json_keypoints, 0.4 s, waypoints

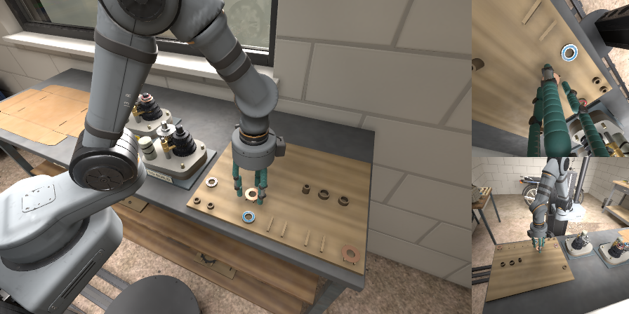R 389 -298 34, -1 1 -100, -100 3 1, 55. Base. Camera 26 -444 557, 63 33 -70, 43 -90 -4
{"arm": {"points": [389.8, -298.6, 153.7, 426.1, -298.6, 33.3, 351.2, -296.5, 34.1]}, "base": [0.0, 0.0, 0.000]}

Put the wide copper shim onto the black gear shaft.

{"arm": {"points": [389.7, -298.4, 149.7, 426.1, -298.6, 29.4, 351.2, -296.5, 30.0]}, "base": [0.0, 0.1, 0.000]}
